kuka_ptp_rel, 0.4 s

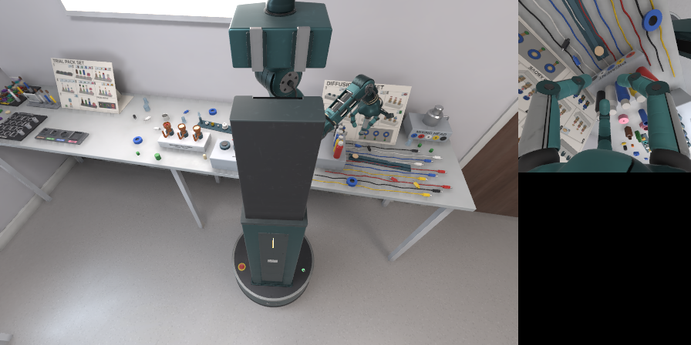R joints 56 22 105 -10 -89 -167, 318 -388 205, 0 1 -100, -30 95 1, 45, tips 0 -31 152, 26 15 153, -27 15 152. Torso joints 835. Base. Camera -570 1 986, 62 6 -79, 6 -100 -3

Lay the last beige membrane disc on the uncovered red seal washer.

PTP_REL {A1 1.10, A2 -2.46, A3 -13.52, A4 -0.42, A5 15.70, A6 2.59}
